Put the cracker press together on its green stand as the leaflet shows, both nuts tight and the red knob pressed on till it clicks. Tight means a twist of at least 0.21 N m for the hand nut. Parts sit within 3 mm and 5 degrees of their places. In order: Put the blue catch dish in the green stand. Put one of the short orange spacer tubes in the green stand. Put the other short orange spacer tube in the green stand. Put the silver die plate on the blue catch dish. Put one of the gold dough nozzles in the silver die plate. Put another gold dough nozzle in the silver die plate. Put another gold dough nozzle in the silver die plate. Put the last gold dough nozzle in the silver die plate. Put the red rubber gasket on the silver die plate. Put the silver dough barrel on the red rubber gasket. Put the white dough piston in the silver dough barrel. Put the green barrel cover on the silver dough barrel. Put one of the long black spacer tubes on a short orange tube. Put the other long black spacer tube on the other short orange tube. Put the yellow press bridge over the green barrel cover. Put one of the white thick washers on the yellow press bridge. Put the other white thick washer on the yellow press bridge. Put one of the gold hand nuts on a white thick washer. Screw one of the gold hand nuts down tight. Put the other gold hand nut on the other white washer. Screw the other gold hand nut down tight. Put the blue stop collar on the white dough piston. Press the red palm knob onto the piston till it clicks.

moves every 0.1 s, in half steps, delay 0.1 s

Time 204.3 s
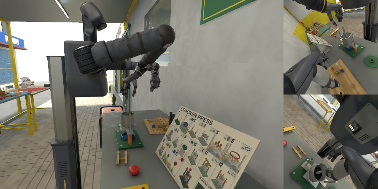C510 R481536470498600499408497460032t515523625i524570625m507570626r490540566l479539559e523463412 L516542543488599499492500600042t516497625i516422611m506456574r490460566l479461559e450490592

R539504407500534500500e485492374 L427572485499476514500t500490486i500501499
R537508409500536498500 L427572487497476514500t500489484
R537510411498536498500 L429572489495476514500t500491490
R537512409498536498500 L429574489495476514500t499500503i500503499m500500499r500500499l500500499
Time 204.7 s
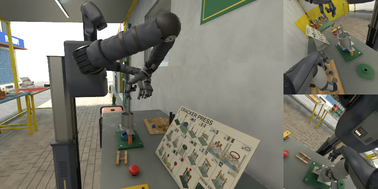C510 R490536449498600501401498486032t515523625i524570625m507570626r490540566l479539559e521461384 L500558539478597494474500596031t516487613i517424608m506456574r490460566l479461559e437494596

R537516409498536500500 L429576489495478514500t500503503i499500500m499500500l501500500
R539520409498534500500 L431576489495478512500t500502500i500501500m499500500e459506504
R539522409498534498500 L433576489495478512500t500497497i500502500m500500499l501500500e466504503
R537526411498534498500e431548405 L433576489493478511500t500494497i501505499m501500497r500500497l500500497
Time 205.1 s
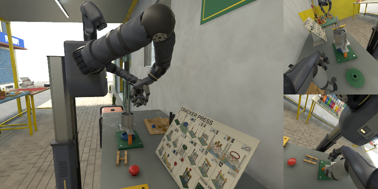C510 R499540429498600501401498514032t515523625i524570625m507570626r490540566l479539559e510466358 L484575536470594486457500590030t516486612i516425607m506456574r490460566l479461559e427496597

R534532419498532498500e434554419 L433580489493478511500t500493497i501505498
R531534431498528498500e442554438 L437580492495478510500t501499496i500497500m500500501r500500501l500500501
R523532452498520498500 L446572495495482508500i499495501
R513528473498510500500 L458564496495486506500t500502498l500500502
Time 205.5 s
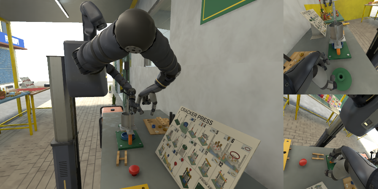C510 R506546413500600501406500535032t515523625i524570625m507570626r490540566l479539559e495477340 L471590533465591477444500583022t516480609i517430606m507456571r491460563l479461557e422500596

R505516490 L472552497496492504500m500500501l500500501
R502506500500502500500 L484538498498496502500
L494518499
L498504500500498500500
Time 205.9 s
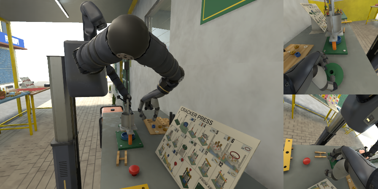C510 R508551408500600500409500542032t515523625i524570625m507570626r490540566l479539559e493480338 L462604532464588470436500577026t516482606i516425607m506456574r491460566l479461559e423504596

hold
hold
L500500500
hold
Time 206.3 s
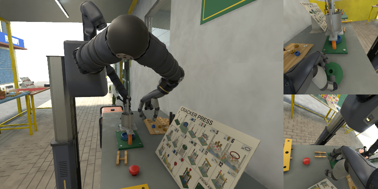C510 R508551408500600500409500542032t515523625i524570625m507570626r490540566l479539559e493480338 L462604531464588470436500577026t516482606i516425607m506456574r491460566l479461559e423504596

hold
hold
L500510498
L500522496
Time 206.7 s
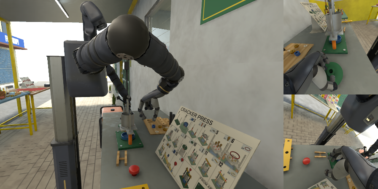C510 R508551408500600500409500542032t515523625i524570625m507570626r490540566l479539559e493480338 L462605531464588470436500577026t516482606i516425607m506456574r491460566l479461559e423504596

L500528498
L502524500t501497500i501504500
L500516500t501496500i501505500
L500506500
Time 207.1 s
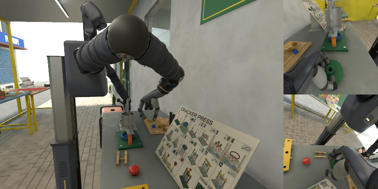C510 R508551408500600500409500542032t515523625i524570625m507570626r490540566l479539559e493480338 L462610531464588470436500577024t516481606i517427607m506456574r491460566l479461559e425508595

Lt500497500i500505500
Li500505500
hold
Lt501497500i501505500
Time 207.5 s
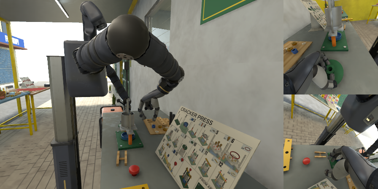C510 R508551408500600500409500542032t515523625i524570625m507570626r490540566l479539559e493480338 L462610531464588470436500577018t517477606i517432607m506456574r491460566l479461559e425508595

Lt501496500i500499500
Lt500499500i500501500
Lt500497499i501504498m500500498r500500498l500500499
Lt500494497i501509496m500500497r500500497l500500497
L500490500t500492497i501510496m500500497
L500480500t501491497i502511496m500500497r500500497
L500476498m500500497r499500497l501499498
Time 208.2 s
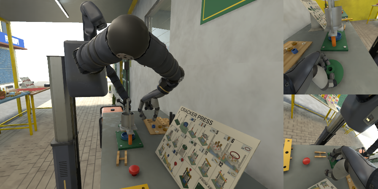C510 R508551408500600500409500542032t515523625i524570625m507570626r490540566l479539559e493480338 L462610531464588470436500577015t517475606i517433607m506456571r491460563l479461557e425508595

L500478498t501491497m500500497l501499498
L500484500m500500497r500500497l501499498
Lm500500497l500500498
Lm500500497r500499497l500500498
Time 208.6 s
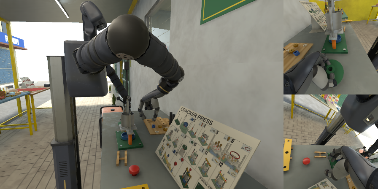C510 R508551408500600500409500542032t515523625i524570625m507570626r490540566l479539559e493480338 L462605531464588470436500577015t517475607i518434608m506456568r490460560l479460555e423505595

hold
L500496500m500499497r500499498l500499498
L500482500
L500464498
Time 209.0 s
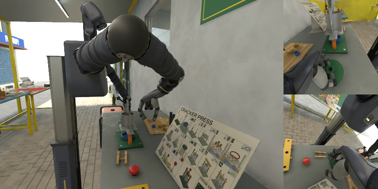C510 R508551408500600500409500542032t515523625i524570625m507570626r490540566l479539559e493480338 L462605531464588470436500577015t517475607i518434608m506456564r490459557l478459552e423505595

L500444496500502500500r499499499l500499499
L501430494
L503424490500504502500
L503424488500506502500
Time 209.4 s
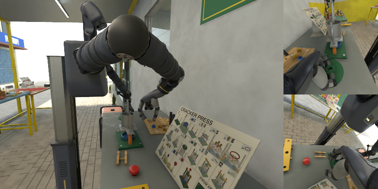C510 R508551408500600500409500542032t515523625i524570625m507570626r490540566l479539559e493480338 L462592530464588470437500578015t517475607i518434608m506455563r490458556l478458551e418499596

L504424484500508500500
L504420478500510500500
L509412469500512502500
L512404459498516502500
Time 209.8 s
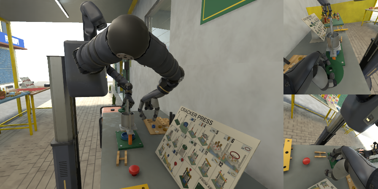C510 R508551408500600500409500542032t515523625i524570625m507570626r490540566l479539559e493480338 L463577527462588473441500581015t517475607i518434608m506455563r490458556l478458551e412494597

L513404447498522502500
L516410439500526504500e566498505
L519416432500530504500
L520422426500532502500
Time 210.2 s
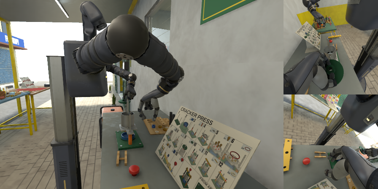C510 R508551408500600500409500542032t515523625i524570625m507570626r490540566l479539559e493480338 L466554515456588480457499590015t517475607i518434608m506455563r490458556l478458551e419493597

L521434416500534504500
L523444412500536504500
L523454410500538502500e650492445
L521466412500536502500e640490432
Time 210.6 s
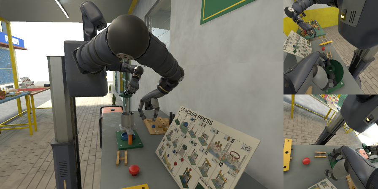C510 R508551408500600500409500542032t515523625i524570625m507570626r490540566l479539559e493480338 L471540497450587493484498599015t517475607i518434608m506455563r490458556l478458551e448493593

L519482415500534504500e624498422
L518496421500532502500e607506418
L512510445498524500500e571510437
L505520470498512500500e533512467
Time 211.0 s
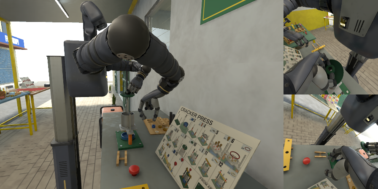C510 R508551408500600500409500542032t515523625i524570625m507570626r490540566l479539559e493480338 L475537481449586506507497600015t517475607i518434608m506455563r490458556l478458551e476492576

L501516490500504500500
hold
hold
hold
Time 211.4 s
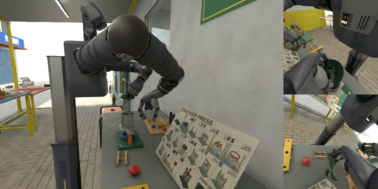C510 R508551408500600500409500542032t515523625i524570625m507570626r490540566l479539559e493480338 L476540477449586509513498599015t517475607i518434608m506455563r490458556l478458551e481494571

hold
hold
hold
hold
